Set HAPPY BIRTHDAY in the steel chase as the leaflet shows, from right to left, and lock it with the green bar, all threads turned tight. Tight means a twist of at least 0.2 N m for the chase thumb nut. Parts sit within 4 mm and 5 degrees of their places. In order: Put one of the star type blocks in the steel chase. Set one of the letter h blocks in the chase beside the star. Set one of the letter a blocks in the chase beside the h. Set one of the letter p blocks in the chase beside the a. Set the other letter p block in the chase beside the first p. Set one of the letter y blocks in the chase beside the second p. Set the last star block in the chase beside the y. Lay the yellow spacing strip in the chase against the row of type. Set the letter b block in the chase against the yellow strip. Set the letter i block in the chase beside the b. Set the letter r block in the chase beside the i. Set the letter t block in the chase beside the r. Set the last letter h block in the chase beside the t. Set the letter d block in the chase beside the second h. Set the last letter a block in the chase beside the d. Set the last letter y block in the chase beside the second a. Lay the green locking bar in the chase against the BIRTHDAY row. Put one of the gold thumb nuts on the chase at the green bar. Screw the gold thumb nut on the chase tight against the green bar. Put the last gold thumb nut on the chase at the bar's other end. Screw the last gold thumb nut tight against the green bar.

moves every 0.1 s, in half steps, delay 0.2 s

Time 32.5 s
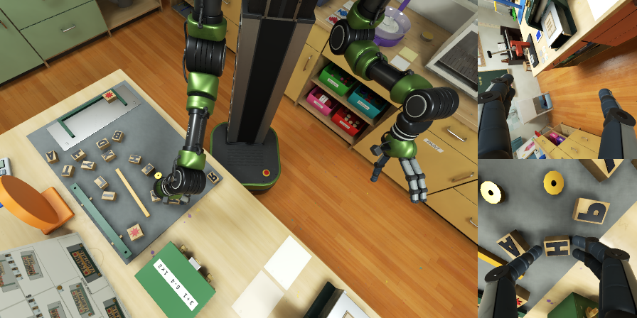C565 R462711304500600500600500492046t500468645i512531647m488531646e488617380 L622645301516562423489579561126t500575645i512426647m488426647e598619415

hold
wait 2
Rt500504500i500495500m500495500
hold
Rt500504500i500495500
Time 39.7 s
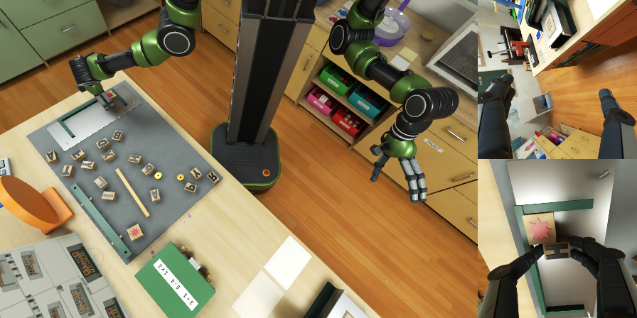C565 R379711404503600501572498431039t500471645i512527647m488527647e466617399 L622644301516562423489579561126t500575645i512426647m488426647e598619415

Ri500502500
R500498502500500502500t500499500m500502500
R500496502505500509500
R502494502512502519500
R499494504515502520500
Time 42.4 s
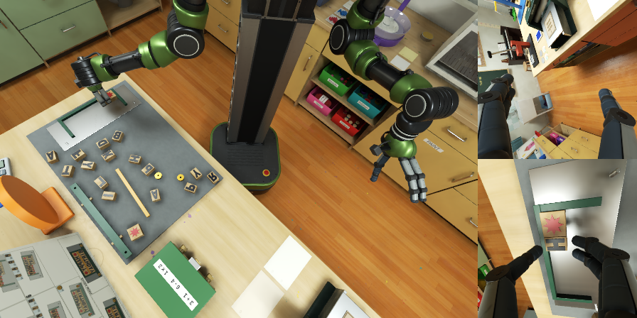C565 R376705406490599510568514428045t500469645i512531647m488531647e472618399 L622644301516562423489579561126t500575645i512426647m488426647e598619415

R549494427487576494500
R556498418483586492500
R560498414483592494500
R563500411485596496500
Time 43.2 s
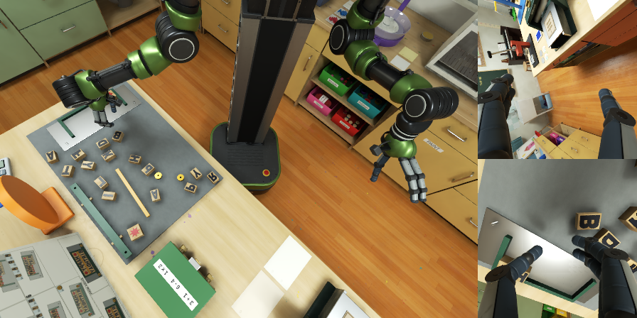C565 R394703379498600500482500402045t500468645i512530647m488531647e467616393 L622644301516562423489579561126t500575645i512426647m488426647e598619415

R565496411489596505500
R565496411488596502500
R565498411488596498500
R565500409487596494500
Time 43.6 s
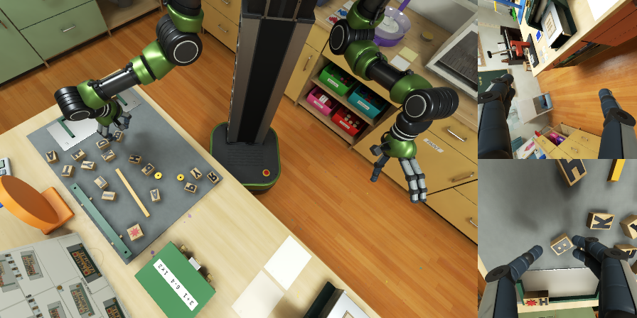C565 R405702363492600498432493427045t500468645i512530647m488531647e469617391 L622645301516562423489579561126t500575645i512426647m488426647e598619415

R565500409491596491500
R563500409495598489500
R563500409498598486500
R563502407500598486500
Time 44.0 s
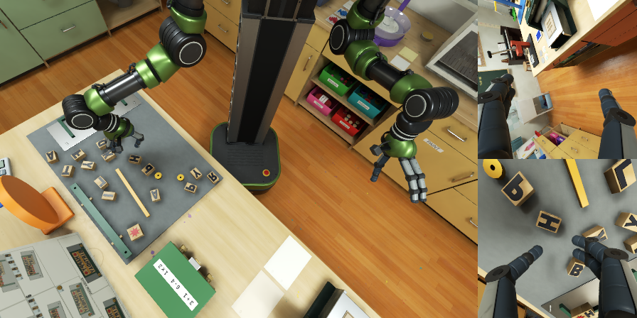C565 R416702348493600497403492476045t500468645i512530647m488531647e471617390 L622644301516562423489579561126t500575645i512426647m488426647e598619415

R565502407499596490500
R565500407499596494500
R567498409498598496500
R565498409498598498500
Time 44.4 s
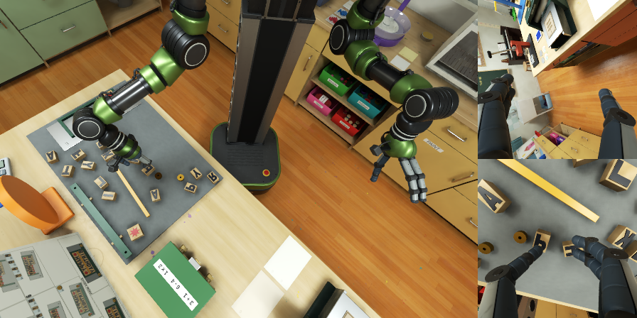C565 R427703332498600501405498532045t500468645i512530647m488531647e473617389 L622644301516562423489579561126t500575645i512426647m488426647e598619415

R564498413496594499500
R556496418496586501500
R548496433496572501500
R536496447496556501500
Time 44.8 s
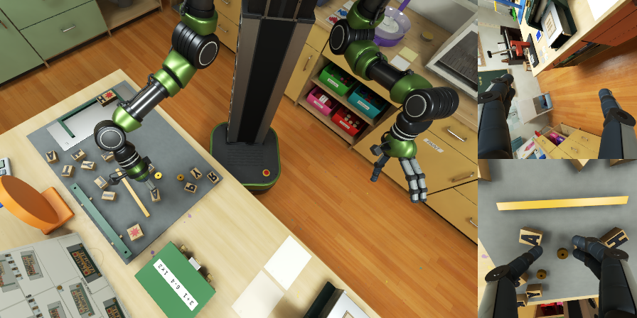C565 R438703316500600502437498578045t500468645i512530647m488531647e480618390 L622644301516562423489579561126t500575645i512426647m488426647e598619415

R522498469496534501500
R510498487496516501500
hold
hold
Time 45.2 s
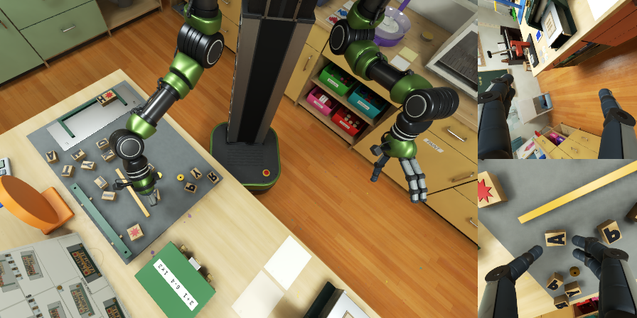C565 R444702308500600501463499593045t500468645i512530647m488531647e483619392 L622645301516562423489579561126t500575645i512426647m488426647e598619415

hold
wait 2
R496500502
hold
hold
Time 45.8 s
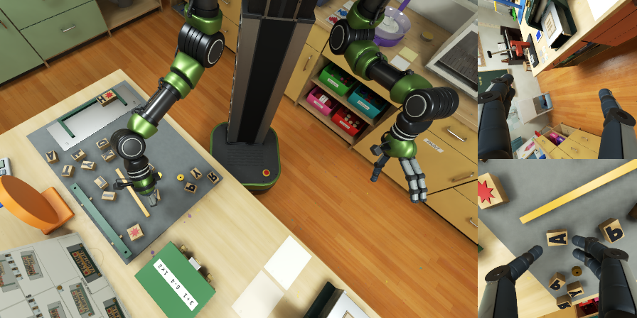C565 R444702307500600500465500594045t500468645i512530647m488531647e484619392 L622645301516562423489579561126t500575645i512426647m488426647e598619415

hold
hold
R500510500
R502522500
R502532500
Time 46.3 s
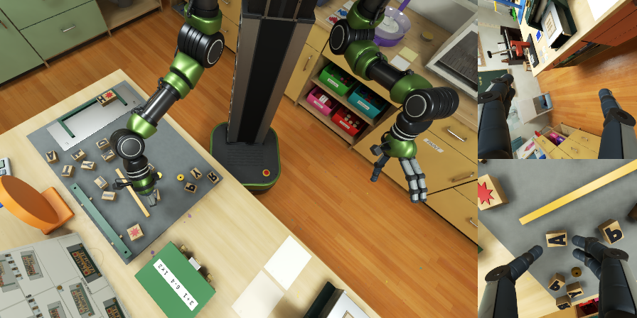C565 R444703308500600500465500594045t500468645i512530647m488531647e483619392 L622644301516562423489579561126t500575645i512426647m488426647e598619415

R502536502
R500534502
R500530502
R500522502
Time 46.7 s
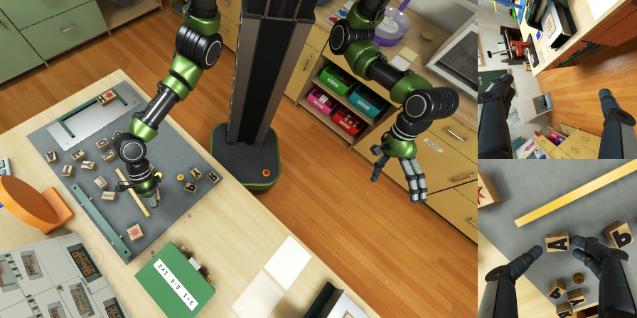C565 R444708307500600500465500594045t500468645i512530647m488531647e482619390 L622645301516562423489579561126t500575645i512426647m488426647e598619415

R500514502
R500508502
hold
R500500502
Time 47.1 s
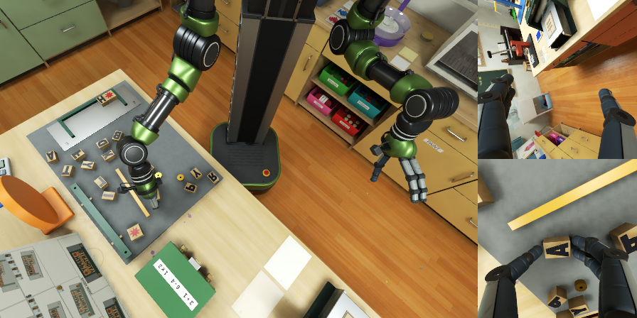C565 R444712307500600500465500594045t500468645i512530647m488531647e481618388 L622644301516562423489579561126t500575645i512426647m488426647e598619415

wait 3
Rt500503501i500495500m500495500
Rt500504501i500494500
Rt500504501i500494500m500495500
Rt500506500i500494500m500494500
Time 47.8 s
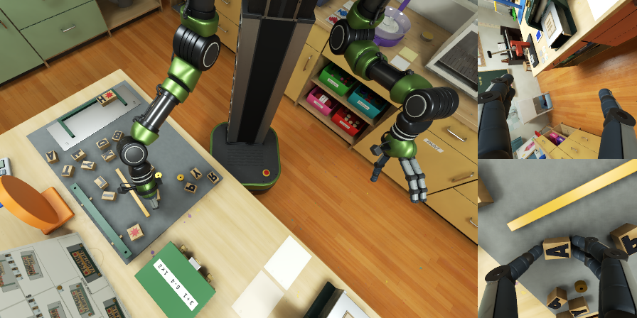C565 R444713307500600500465500594044t500469645i512530647m488531647e481618388 L622644301516562423489579561126t500575645i512426647m488426647e598619415

Rt500501500i500499500
Rt500504499i500497499m500498499
Rt500508498i500494498m500496499
Rt500512496i500491497m500493497
R500496502t500513496i500490497m500491497
R500488502
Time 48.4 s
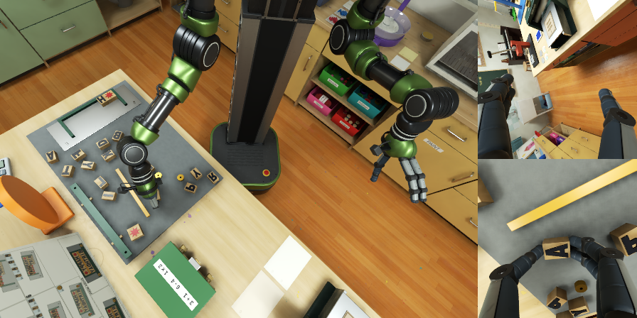C565 R444713307500600500465500594036t500472646i512525647m488526647e481618388 L622644301516562423489579561126t500575645i512426647m488426647e598619415

R500478502i500489497
R500466502m500491498
R501458504500498500500
R494456513500488500500
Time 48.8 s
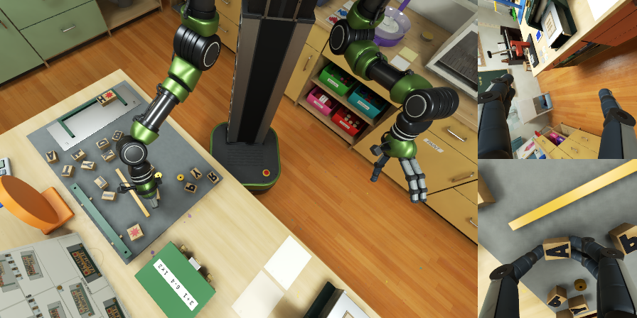C565 R444712307500600500465500594035t500474645i512525647m488526646e481618389 L622644301516562423489579561126t500575645i512426647m488426647e598619415

R483460524500474500500
R467470542500454500500
R453482560502434500500
R441492576502416500500
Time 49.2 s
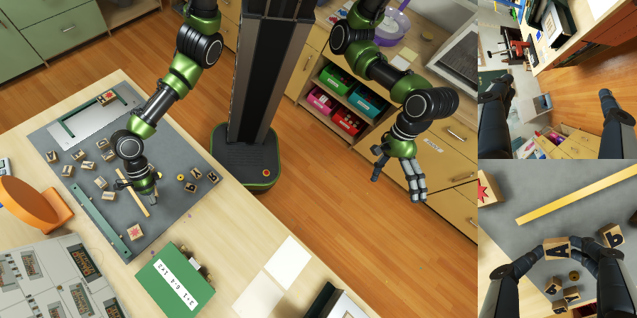C565 R443704309500600500459500591035t500474645i512525647m488526646e483619391 L622645301516562423489579561126t500575645i512426647m488426647e598619415

R434496587502404500500
R431498591500398500500
R429498594500396502500
R429496596499396504500
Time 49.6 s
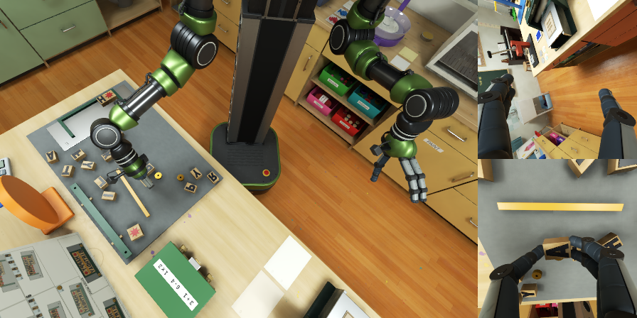C565 R434702321499600500423499564035t500474645i512525647m488526646e478618390 L622644301516562423489579561126t500575645i512426647m488426647e598619415

R431496595499396508500
R431496595499396510500
R433496593503394512500
R431496593507394511500
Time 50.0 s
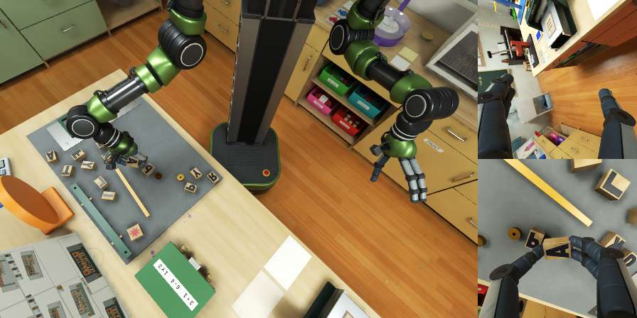C565 R421702336497600497400497508035t500474645i512525647m488526646e471617388 L622644301516562423489579561126t500575645i512426647m488426647e598619415

R431498593509396509500
R429500594510396503500
R429500594514396498500
R429500594514394496500
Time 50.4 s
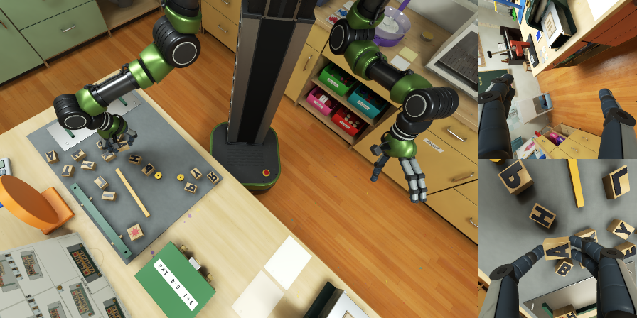C565 R410701350494600495411492454035t500474645i512525647m488526646e467616388 L622644301516562423489579561126t500575645i512426647m488426647e598619415

R427500594511394495500
R429500596507394495500
R429498596506394499500
R429498596504394501500
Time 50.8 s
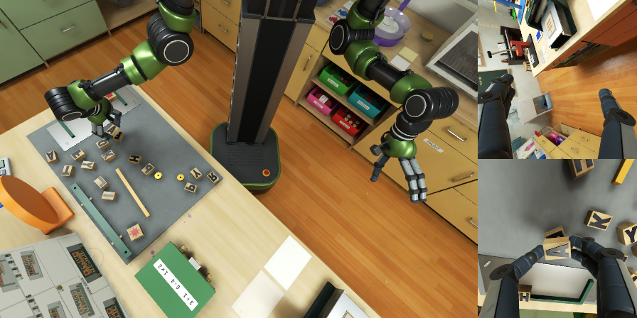C565 R398702366498600497454496411035t500474645i512525647m488526646e463615389 L622644301516562423489579561126t500575645i512426647m488426647e598619415

R431498593504396503500
R433498589502400504500
R438498584502406504500
R447500571501420504500
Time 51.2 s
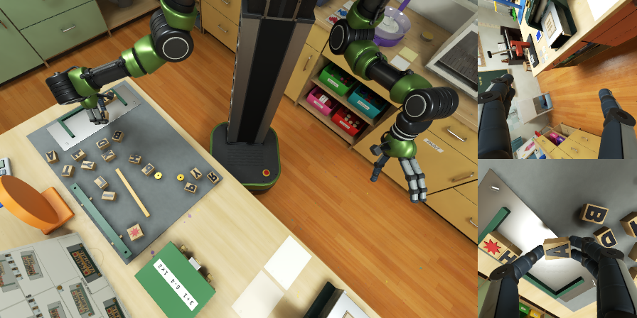C565 R384702384501600499522499403035t500474645i512525647m488526646e464616393 L622644301516562423489579561126t500575645i512426647m488426647e598619415

R459500556501438504500
R474500534501462504500
hold
hold
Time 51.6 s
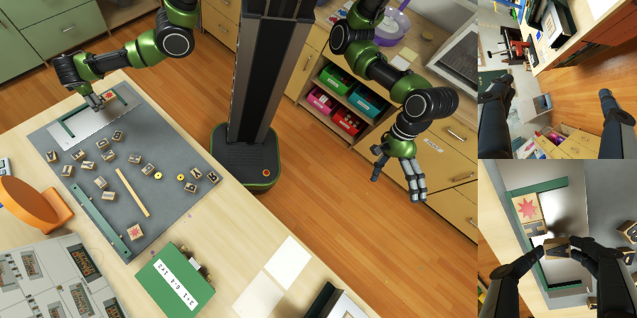C565 R375702397501600500566499425035t500474645i512525647m488526646e465616397 L622644301516562423489579561126t500575645i512426647m488426647e598619415

hold
R500498500500500502500
hold
R502508500500502500500
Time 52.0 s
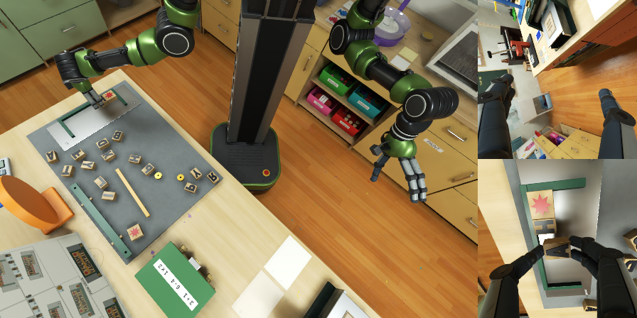C565 R373702398500600500571500430035t500474645i512525647m488526646e465616398 L622644301516562423489579561126t500575645i512426647m488426647e598619415

R502518500500504498500
R502526500
R500528502
R502526502
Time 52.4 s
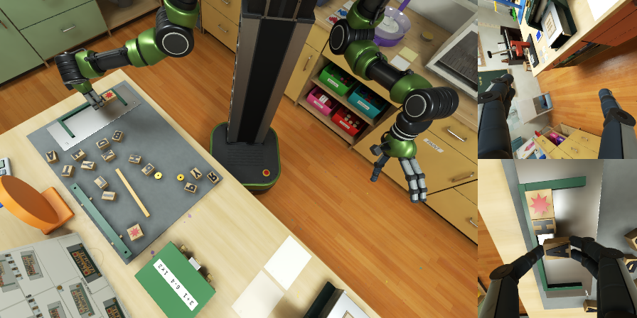C565 R373704398500600500571500429035t500474645i512525647m488526646e465616398 L622644301516562423489579561126t500575645i512426647m488426647e598619415

R502522502
R502516502
R502512502
R502510502
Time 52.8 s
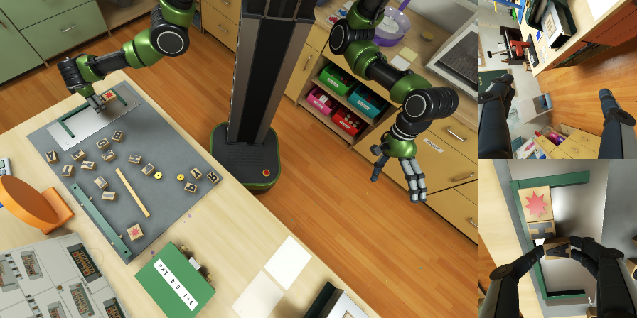C565 R373709398501600500570500429035t500474645i512525647m488526646e462615397 L622644301516562423489579561126t500575645i512426647m488426647e598619415

R502508504
R505506505
R505504505
hold
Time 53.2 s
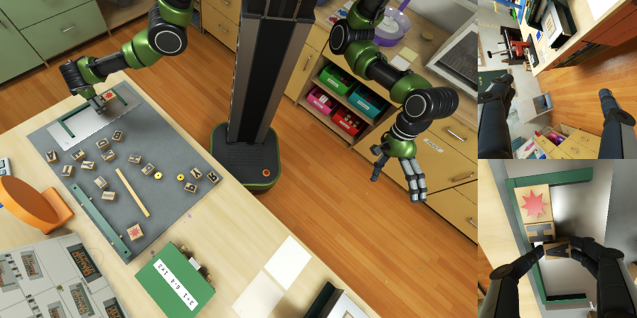C565 R373711398501600500570500429035t500474645i512525647m488526646e461615397 L622644301516562423489579561126t500575645i512426647m488426647e598619415

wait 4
R504498501
hold
hold
hold
